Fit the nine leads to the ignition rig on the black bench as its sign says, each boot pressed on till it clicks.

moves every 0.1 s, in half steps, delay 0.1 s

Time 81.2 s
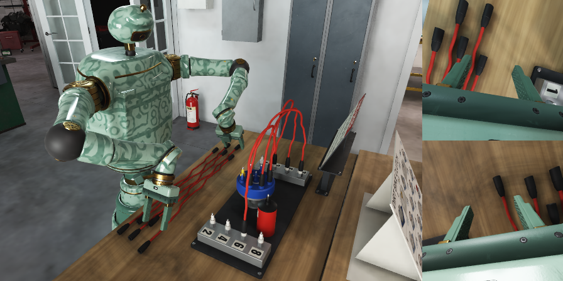C526 R453659416477586455417507555070e412579404 L524661545525587542589497454070e532581582

R468518469495488515500 L484514507517506498500
R481512483495492510500 L489508505510504499500
R492504494
hold
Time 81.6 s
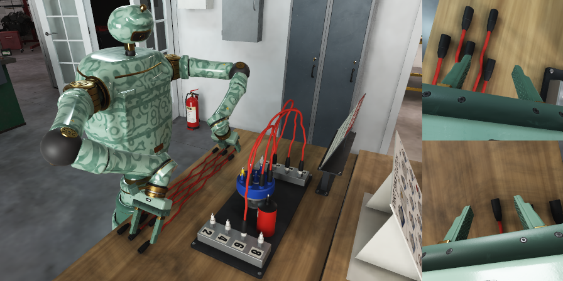C526 R447663410472582450412500548070e411581403 L521664546528582550587500451070e532582576

L500500500
hold
hold
R499516501500500500460 L504518499500506500460
R497532503500500500460 L507534496500512500460
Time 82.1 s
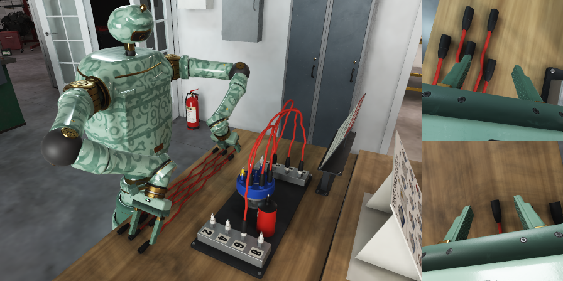C526 R447663410472582450413500548070e411581403 L521664546528582549587500450070e532583576

R497540503500500500460 L507542496500510500463
R499534501500500500488 L506536497500506500500
R499522501 L506522497
L509508495
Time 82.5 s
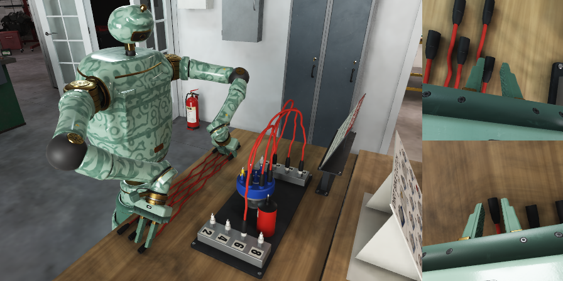C526 R447671411472582450413500548028e413586404 L523672546531582548584500445027e531589575

L510500490
L509500492
L507500496
R500500500 L504502499
